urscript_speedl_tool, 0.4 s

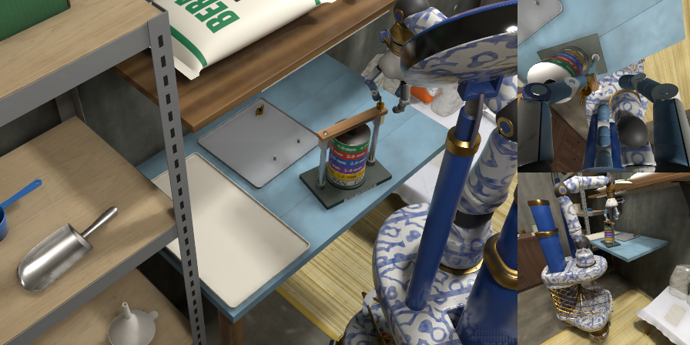R 310 1100 1236, -2 100 4, 97 3 -24, 47, tips 0 -33 147, 27 15 146, -27 15 146. Base. Camera 2091, 0 74 67, 100 0 0

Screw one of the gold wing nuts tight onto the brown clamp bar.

speedl(in_tool([-0.052, 0.066, -0.002, 0.00, 0.00, 0.01]), a=5)
rq_move(174)
set_thumb([0.000, 0.003, 0.001])
set_index([0.000, 0.000, 0.000])
set_middle([0.000, 0.000, 0.000])
set_base([0.000, 0.000, 0.000])
